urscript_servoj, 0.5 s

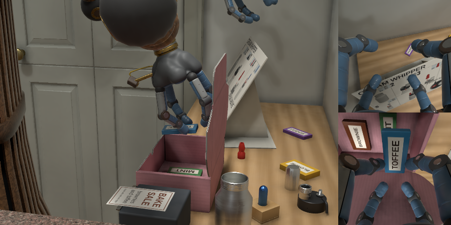R joints 64 50 -136 130 10 -95 58, 423 -150 143, 37 -13 -92, 85 44 28, 51, tips 0 -38 179, 39 1 179, 0 33 177, -33 0 177. L joints 70 31 -69 116 48 -79 120, 723 254 371, 58 -41 -71, 0 -86 50, 90, tips 0 55 179, 55 0 178, 0 -54 178, -54 0 178. Torso joints 575. Base. Camera 188 -1175 494, 16 94 -30, 99 -16 0
servoj([1.1151, 0.8768, -2.3688, 2.2686, 0.1735, -1.6551, 1.0129]) # right
rq_move(188) # right
set_thumb([0.000, -0.038, 0.179]) # right
set_index([0.039, 0.001, 0.179]) # right
set_middle([0.000, 0.033, 0.177]) # right
set_ring([-0.033, 0.000, 0.177]) # right
servoj([1.2163, 0.5453, -1.2111, 2.0273, 0.8381, -1.3849, 2.0953]) # left
rq_move(138) # left
set_thumb([0.000, 0.055, 0.179]) # left
set_index([0.055, 0.000, 0.178]) # left
set_middle([0.000, -0.054, 0.178]) # left
set_ring([-0.054, 0.000, 0.178]) # left
set_torso([0.575])
set_base([0.000, 0.000, 0.0000])

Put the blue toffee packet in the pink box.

servoj([1.1526, 0.8473, -2.4491, 2.0942, 0.1282, -1.5007, 1.0539]) # right
rq_move(193) # right
set_thumb([0.000, -0.034, 0.178]) # right
set_index([0.034, -0.003, 0.177]) # right
servoj([1.2160, 0.5455, -1.2112, 2.0275, 0.8370, -1.3853, 2.0961]) # left
set_middle([0.000, -0.055, 0.178]) # left
set_ring([-0.055, 0.000, 0.178]) # left
set_base([0.000, 0.000, -0.0001])
